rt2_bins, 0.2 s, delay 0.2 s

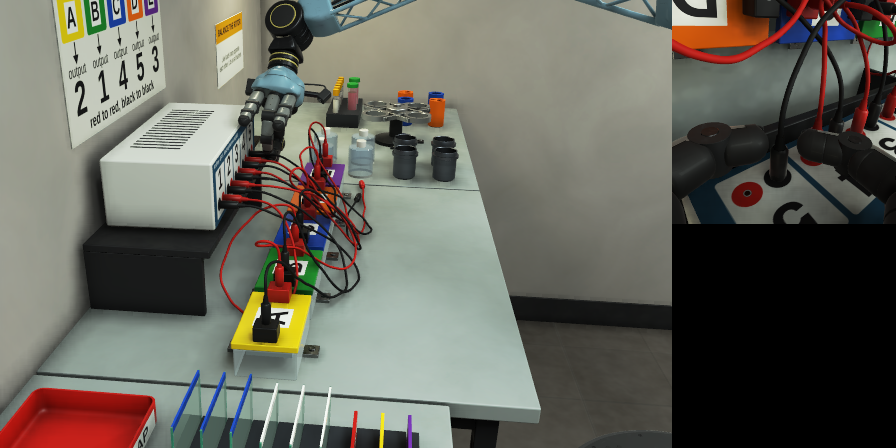R 880 142 147, -17 61 -78, -31 72 63, 19, tips 0 -23 158, 30 124 158, 0 19 160, -30 125 157. Base. Camera 214 1235 550, 39 -83 -39, -90 -44 2

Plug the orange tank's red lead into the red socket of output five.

0 128 122 136 127 129 127 229 128 128 128 128 128 128 128 128 128 128 128 128 128 128 128
